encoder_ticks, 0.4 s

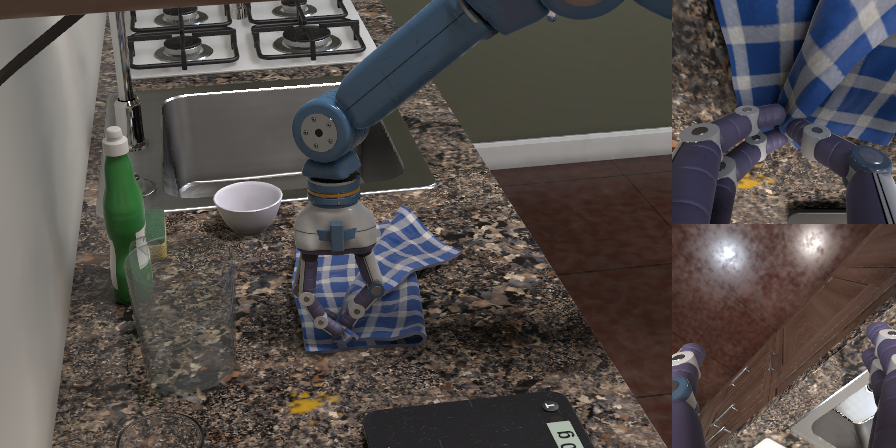R joints 130 0 66 0 -62 -90, 660 -225 206, 0 0 -100, 0 100 0, 126, tips 0 -75 146, 12 74 147, -12 74 147. L joints 114 36 63 152 50 -154, 560 540 31, -9 11 -99, -76 -65 -1, 0, tips 0 10 143, 12 -7 142, -12 -4 146. Torso joints 831. Camera -115 1414 733, 54 -70 -46, -80 -60 -3
3526,2047,2803,2047,1338,1026,126,0,-75,146,12,74,147,-12,74,147,3347,2456,2766,3773,2619,296,0,0,10,143,12,-7,142,-12,-4,146,831

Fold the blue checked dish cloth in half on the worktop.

3526,2048,2805,2047,1338,1025,126,0,-75,146,12,74,147,-12,74,147,3394,2463,2792,3744,2640,314,45,0,31,146,12,-30,146,-12,-31,147,831
